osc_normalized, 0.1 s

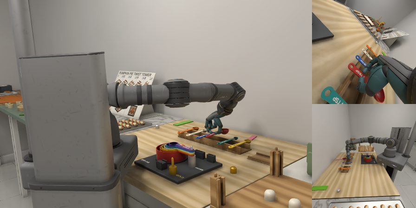R 397 -378 48, 0 0 -100, 68 73 0, 6, tips 14 25 90, 16 50 92, 5 38 53. Base. Camera -929 -365 444, 97 17 -19, 16 -99 -6

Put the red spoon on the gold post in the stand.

[0.000, 0.000, 0.000, 0.000, 0.000, 0.000, 1.00, 0.000, 0.000, 0.000, 0.000, 0.000, 0.000, 0.000, 0.000, 0.000, 0.000, 0.000, 0.000]
